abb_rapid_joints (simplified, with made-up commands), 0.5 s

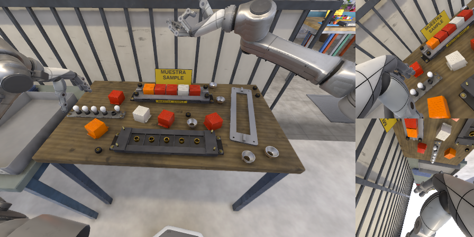R joints 80 42 -62 83 -30 24 -42, 711 108 1323, 39 77 51, -14 60 -79, 104, tips 9 -10 133, 26 112 135, 7 113 135, -11 44 72. L joints 7 65 21 135 66 -97 35, 487 467 1068, 0 0 -100, -100 0 0, 104, tips 9 10 133, 25 -112 135, 7 -113 135, -11 -113 131. Torso joints 710. Base. Head 11 46. Camera 134 17 1409, 68 13 -72, 18 -98 0
T_ROB_R: MoveAbsJ [80.3,41.8,-62.3,82.6,-30.4,23.7,-41.8], v10, fine, tool0;
T_ROB_R: g_MoveTo 103.7;
T_ROB_R: Set_thumb [8.7,-10.1,133.0];
T_ROB_R: Set_index [25.9,112.2,134.9];
T_ROB_R: Set_middle [6.5,112.7,135.3];
T_ROB_R: Set_ring [-10.7,43.5,71.6];
T_ROB_L: MoveAbsJ [7.3,65.4,20.6,134.9,65.9,-97.4,34.5], v10, fine, tool0;
T_ROB_L: g_MoveTo 103.7;
T_ROB_L: Set_thumb [8.8,9.9,133.1];
T_ROB_L: Set_index [24.9,-112.5,134.8];
T_ROB_L: Set_middle [6.5,-112.6,135.3];
T_ROB_L: Set_ring [-11.3,-113.3,131.3];
Set_torso [710.1];
Set_base [0.0,0.0,0.0];
Set_head [10.6,46.2];

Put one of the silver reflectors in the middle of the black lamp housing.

T_ROB_R: MoveAbsJ [76.5,41.7,-66.3,81.0,11.6,-12.9,-2.6], v500, fine, tool0;
T_ROB_R: Set_thumb [8.8,-9.9,133.1];
T_ROB_R: Set_ring [-10.8,43.6,71.8];
T_ROB_L: MoveAbsJ [7.2,65.3,20.7,134.8,65.8,-97.3,34.3], v10, fine, tool0;
Set_torso [711.1];
